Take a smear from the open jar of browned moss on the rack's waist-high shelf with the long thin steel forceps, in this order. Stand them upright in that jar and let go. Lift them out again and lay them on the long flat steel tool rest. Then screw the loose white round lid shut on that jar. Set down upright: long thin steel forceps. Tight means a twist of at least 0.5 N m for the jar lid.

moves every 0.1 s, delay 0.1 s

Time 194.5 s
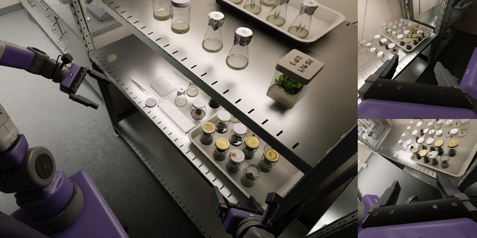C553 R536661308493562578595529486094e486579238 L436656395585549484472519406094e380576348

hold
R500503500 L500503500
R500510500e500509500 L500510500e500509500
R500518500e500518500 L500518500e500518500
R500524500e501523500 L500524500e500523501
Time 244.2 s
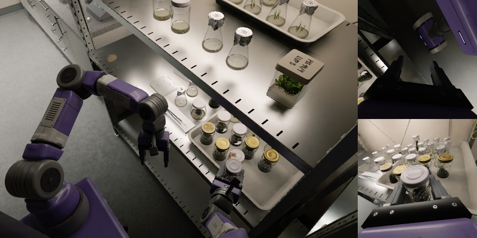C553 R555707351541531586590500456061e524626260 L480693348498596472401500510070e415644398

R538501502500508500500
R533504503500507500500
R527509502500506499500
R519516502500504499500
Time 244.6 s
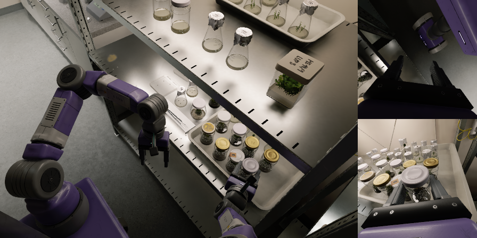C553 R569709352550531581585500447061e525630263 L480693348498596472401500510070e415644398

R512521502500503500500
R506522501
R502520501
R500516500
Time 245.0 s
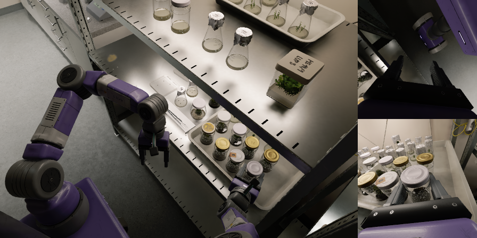C553 R573718353552531579584500445061e528638266 L480693348498596472401500510070e415644398

R500510500
hold
R500502500
hold
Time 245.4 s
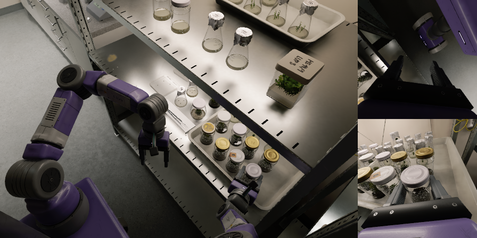C553 R573721353552531579584500445061e529640267 L480693348498596472401500510070e415644398

hold
hold
R499501500500500500511
hold
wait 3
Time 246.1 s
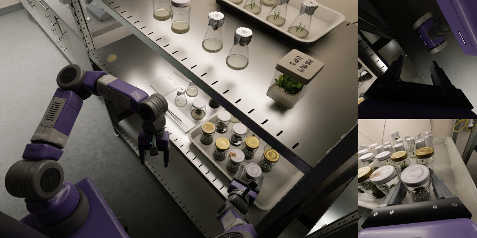C553 R572721353552531579584500445072e529641267 L480693348498596472401500510070e415644398

hold
R500499498
R498499496
R494499491
R490499485
R487498479
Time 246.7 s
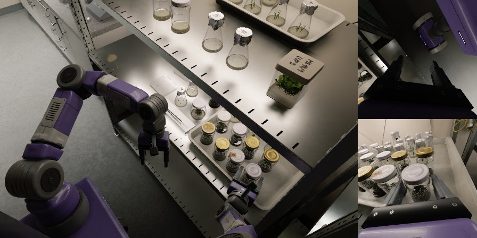C553 R571721350552531579584500445072e529639265 L480693348498596472401500510070e415644398

R483497475
R482497474e498492481
R484498476
R488498482
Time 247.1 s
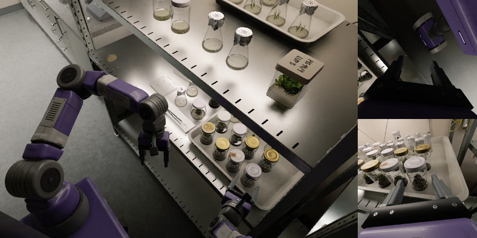C553 R564720339552531579583500445072e528635257 L480693348498596472401500510070e415644398

R492499489
R496500494
hold
hold
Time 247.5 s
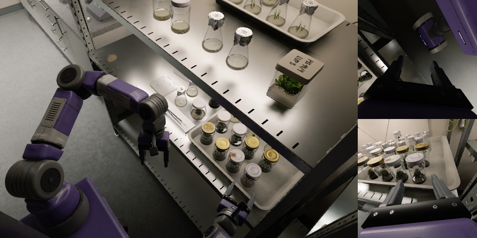C553 R561720335552531579584500445072e528634255 L480693348498596472401500510070e415644398

hold
R500500500
hold
hold
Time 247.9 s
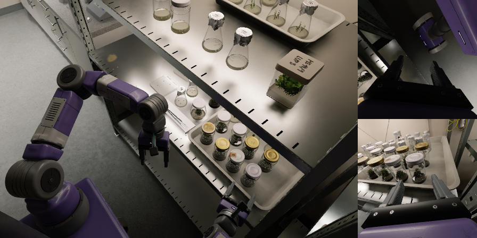C553 R561720335552531579584500445072e528634255 L480693348498596472401500510070e415644398

hold
hold
hold
hold
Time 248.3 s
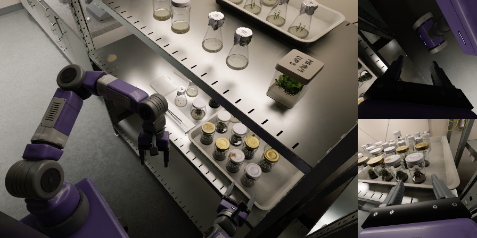C553 R561720335552531579584500445072e528634255 L480693348498596472401500510070e415644398

done
